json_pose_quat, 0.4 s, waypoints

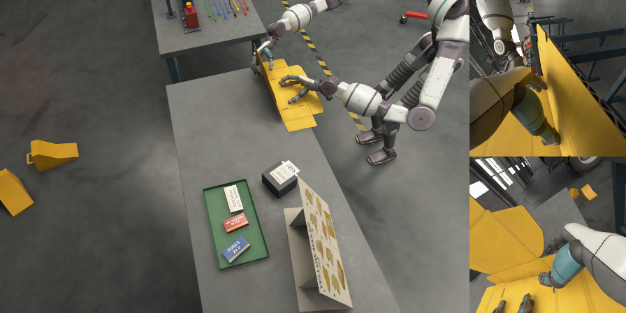R 839 -148 866, 4 90 -44, 96 -16 -24, 53, tips 22 22 153, 29 95 154, 6 96 154. L 758 20 817, 90 -3 -44, 0 100 -8, 117, tips 18 10 151, 30 -124 155, 6 -130 154. Base. Camera 1248 1320 2149, -7 -58 -81, -97 22 -8
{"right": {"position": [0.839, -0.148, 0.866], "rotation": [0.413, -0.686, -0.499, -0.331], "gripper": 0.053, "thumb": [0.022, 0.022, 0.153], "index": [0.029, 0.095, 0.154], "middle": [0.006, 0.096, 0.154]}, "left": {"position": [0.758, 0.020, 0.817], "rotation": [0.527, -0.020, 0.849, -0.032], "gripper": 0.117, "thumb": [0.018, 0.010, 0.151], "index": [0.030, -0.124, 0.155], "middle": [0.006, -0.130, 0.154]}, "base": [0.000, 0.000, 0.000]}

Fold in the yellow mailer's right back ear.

{"right": {"position": [0.806, -0.182, 0.857], "rotation": [0.326, -0.694, -0.569, -0.296], "gripper": 0.055, "thumb": [0.022, 0.020, 0.153]}, "left": {"position": [0.760, 0.022, 0.806], "rotation": [0.521, -0.017, 0.853, -0.023], "gripper": 0.102, "thumb": [0.026, 0.007, 0.153], "index": [0.036, -0.114, 0.157]}}
